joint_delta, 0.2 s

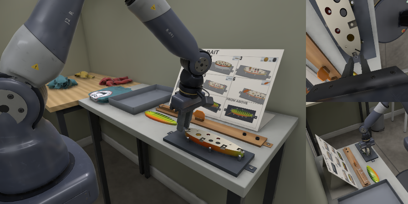R joints 17 42 93 15 48 64, 479 -83 44, 1 20 -98, -100 3 0, 22. Torso joints 524. Base. Camera 40 -438 332, 62 71 -33, 74 -67 -6

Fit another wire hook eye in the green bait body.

R500495500499504502500 B500500500
